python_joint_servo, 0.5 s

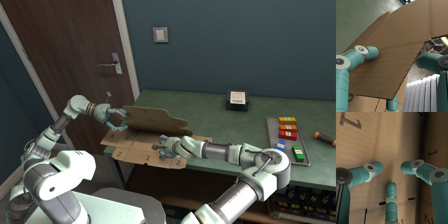R joints 102 45 -107 126 -137 42 -82, 509 -42 845, 48 62 -62, 87 -27 40, 32, tips 0 -24 146, 21 12 147, -22 11 147. L joints 66 48 -42 93 -81 81 -91, 538 139 959, 12 -93 -35, -35 -37 86, 45, tips 0 30 146, 27 -16 148, -26 -15 146. Torso joints 173. Base. Camera -129 -316 1580, 74 27 -61, 28 -96 -9
right.servo_j([1.779, 0.778, -1.860, 2.198, -2.385, 0.735, -1.425])
right.gripper.move(0.032)
right.move_thumb(0.000, -0.024, 0.146)
right.move_index(0.021, 0.012, 0.147)
right.move_middle(-0.022, 0.011, 0.147)
left.servo_j([1.156, 0.831, -0.732, 1.629, -1.415, 1.412, -1.582])
left.gripper.move(0.045)
left.move_thumb(0.000, 0.030, 0.146)
left.move_index(0.027, -0.016, 0.148)
left.move_middle(-0.026, -0.015, 0.146)
torso.move(0.173)
base.move(0.000, 0.000, 0.000)

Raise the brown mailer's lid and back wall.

right.servo_j([1.769, 0.775, -1.864, 2.194, -2.388, 0.740, -1.417])
right.gripper.move(0.045)
right.move_thumb(0.000, -0.029, 0.148)
right.move_middle(-0.038, 0.011, 0.149)
left.servo_j([1.069, 0.874, -0.693, 1.730, -1.393, 1.361, -1.698])
left.gripper.move(0.042)
left.move_thumb(0.000, 0.031, 0.147)
left.move_index(0.022, -0.013, 0.146)
left.move_middle(-0.027, -0.015, 0.146)
